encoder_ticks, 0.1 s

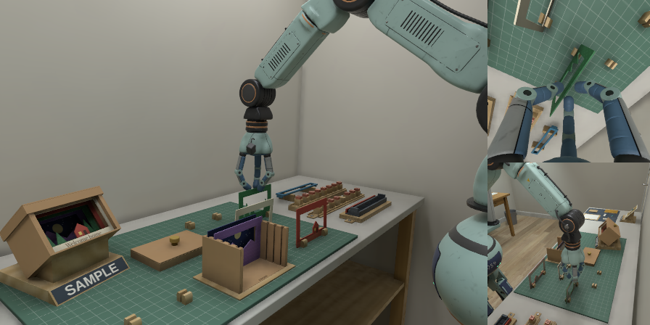R joints 1 39 88 0 45 -1, 549 -12 107, 0 0 -100, 100 0 0, 20, tips 0 -18 146, 16 10 146, -15 8 147. Torso joints 286. Base. Camera -72 778 349, 63 -75 -17, -76 -65 2
2061,2494,3050,2048,2565,2034,20,0,-18,146,16,10,146,-15,8,147,286,0,0,2048

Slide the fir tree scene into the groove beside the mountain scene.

2061,2496,3055,2049,2557,2034,13,0,-14,146,13,8,146,-10,6,147,286,0,0,2048
